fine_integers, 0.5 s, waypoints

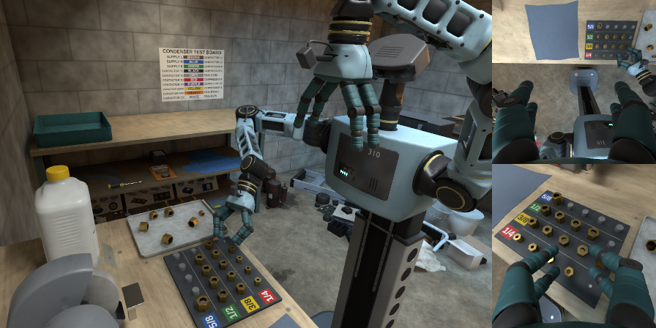R 482 -122 67, 60 38 -70, 54 -84 0, 42, tips 19 -29 131, 19 29 131, -19 30 131, -19 -30 131. L 443 158 452, 0 0 -100, 0 -100 0, 112, tips 19 66 131, 19 -66 131, -19 -66 131, -19 66 131. Base. Camera 819 489 581, -49 -78 -38, -86 52 5
48188,-12244,6716,-26021,-7542,-10970,4205,1858,-2930,13137,1857,2895,13115,-1857,2965,13081,-1857,-2974,13097,44313,15817,45195,31413,12,-31,11170,1856,6610,13104,1857,-6607,13105,-1857,-6607,13104,-1857,6614,13101,0,0,0

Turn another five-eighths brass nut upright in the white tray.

51977,-29305,6783,-23068,-9101,-12578,4255,1858,-2941,13132,1857,2935,13108,-1857,2981,13119,-1857,-2987,13134,44268,15703,45222,31416,11,-35,11170,1856,6610,13104,1857,-6607,13105,-1857,-6607,13104,-1857,6614,13101,-10,0,-1
